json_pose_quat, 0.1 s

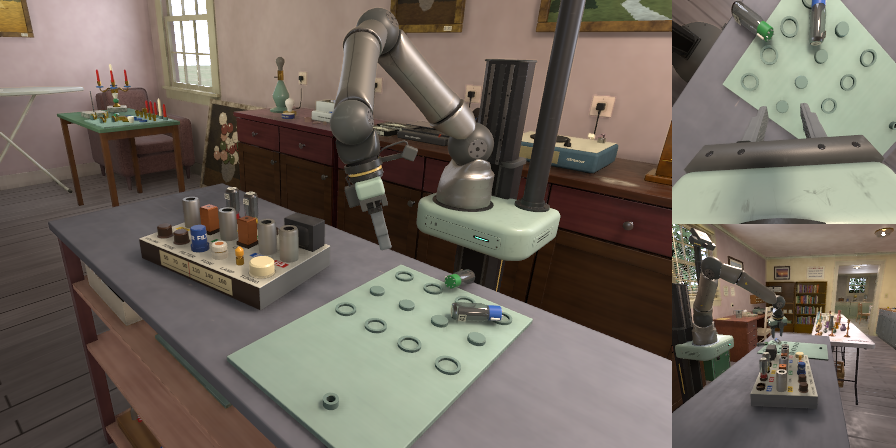R 510 90 125, -12 30 -95, 72 68 12, 46. Base. Camera 1120 555 460, -67 -65 -37, -70 71 2
{"arm": {"position": [0.510, 0.090, 0.125], "rotation": [0.115, -0.384, -0.909, -0.117], "gripper": 0.046}, "base": [0.000, 0.000, 0.000]}

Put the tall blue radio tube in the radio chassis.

{"arm": {"position": [0.500, 0.152, 0.109], "rotation": [0.208, -0.392, -0.885, -0.141]}}
